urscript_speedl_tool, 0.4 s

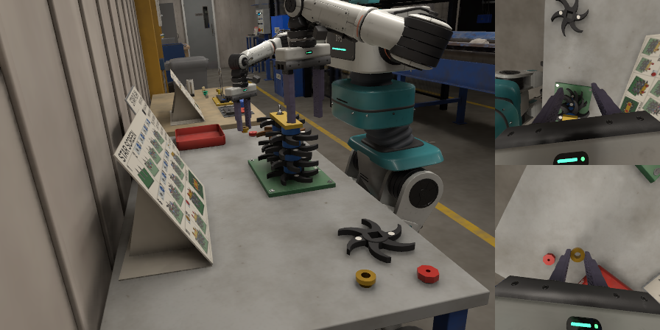R -45 404 1541, 1 100 0, -75 1 -66, 34. L 125 232 952, 0 100 -1, -88 0 -47, 70. Base. Camera 1272, -3 35 94, 100 8 0

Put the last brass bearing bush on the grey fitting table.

speedl(in_tool([-0.002, -0.001, 0.100, 0.00, 0.00, 0.00]), a=5) # right
rq_move(255) # right
speedl(in_tool([-0.232, -0.076, 0.001, -0.02, 0.00, 0.34]), a=5) # left
rq_move(116) # left
set_base([0.000, 0.000, 0.000])
